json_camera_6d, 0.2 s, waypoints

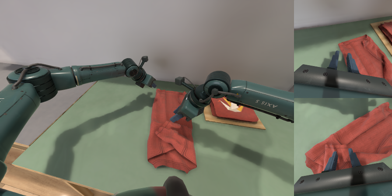R 117 72 492, -38 53 76, 47 -59 65, 35. L 28 -74 667, 48 24 84, 73 43 -54, 25. Base. Head 11 39. Camera 457, 0 -78 -63
{"right": {"position": [0.117, 0.072, 0.492], "rotation": [-0.794, -0.608, 0.024, 0.473, -0.592, 0.652], "gripper": 0.035}, "left": {"position": [0.028, -0.074, 0.667], "rotation": [0.488, -0.872, -0.029, 0.729, 0.426, -0.537], "gripper": 0.025}, "base": [0.000, 0.000, 0.000], "head": [0.199, 0.682]}

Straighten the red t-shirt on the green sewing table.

{"right": {"position": [0.132, 0.058, 0.495], "rotation": [-0.748, -0.662, 0.042, 0.542, -0.574, 0.614], "gripper": 0.035}, "left": {"position": [0.028, -0.074, 0.667], "rotation": [0.488, -0.872, -0.029, 0.729, 0.426, -0.536], "gripper": 0.025}, "base": [0.000, 0.000, 0.000], "head": [0.199, 0.682]}
